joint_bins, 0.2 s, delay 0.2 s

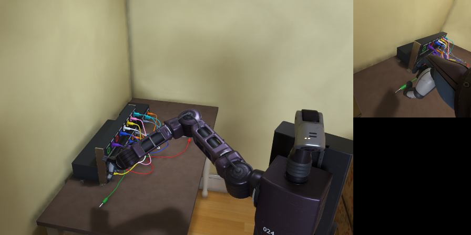R joints 66 123 -87 102 50 -71 139, 141 -706 187, 33 -34 -88, -71 -71 1, 13, tips 14 21 90, 14 58 91, 5 36 62, -8 34 56, -18 33 50. Torso joints 631. Base. Camera 876 139 1054, -72 -50 -48, -57 82 1

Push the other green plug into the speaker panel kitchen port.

139 128 120 115 140 138 93 43 128 128 128 128 128 128 128 128 128 128 128 128 128 128 128 128 128 128 128
